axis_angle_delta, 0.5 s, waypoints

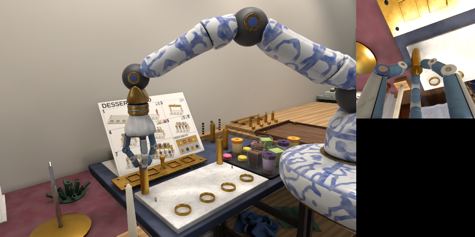R 453 441 118, 1 0 -100, -75 -66 0, 21, tips 0 -17 147, 17 10 147, -16 9 147. Base. Camera -152 753 399, 78 -58 -22, -61 -79 -4

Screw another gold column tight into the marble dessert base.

position: -0.1 -0.1 0.0; rotation: 0.00 0.00 -1.00 16.8; gripper: 0.4; thumb: 0.0 1.8 -1.1; index: -2.4 -1.5 -1.6; middle: 2.3 -1.3 -1.6
base: 0.0 0.0 0.0
